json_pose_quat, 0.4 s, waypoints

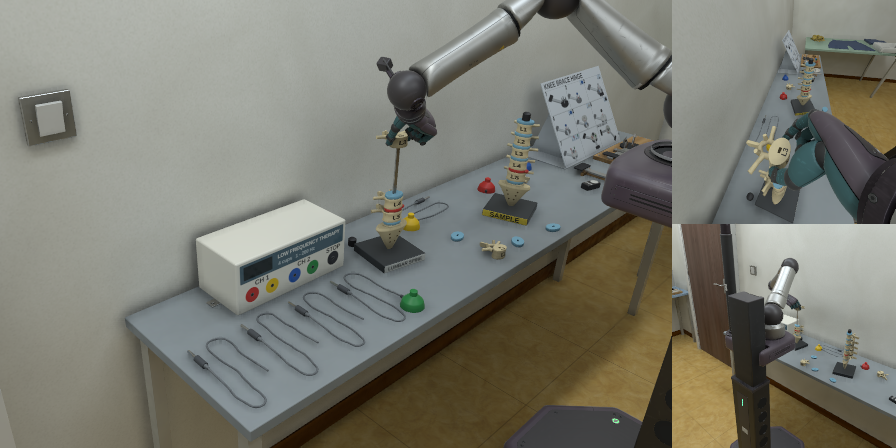R 584 254 314, 56 -9 -82, -15 -99 0, 28, tips 15 16 124, 15 73 125, 6 44 63, -10 42 56, -22 41 51. Base. Camera -308 1357 817, 62 -63 -46, -70 -72 4
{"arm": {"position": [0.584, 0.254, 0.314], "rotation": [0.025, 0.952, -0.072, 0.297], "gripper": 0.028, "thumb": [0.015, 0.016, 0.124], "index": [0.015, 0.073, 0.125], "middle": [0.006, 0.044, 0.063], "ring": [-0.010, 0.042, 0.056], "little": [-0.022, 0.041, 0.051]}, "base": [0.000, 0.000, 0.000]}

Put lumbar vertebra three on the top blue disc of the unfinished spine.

{"arm": {"position": [0.584, 0.254, 0.249], "gripper": 0.012, "thumb": [0.016, 0.029, 0.122], "index": [0.016, 0.060, 0.123], "middle": [0.006, 0.045, 0.063], "ring": [-0.011, 0.042, 0.056], "little": [-0.021, 0.041, 0.051]}}
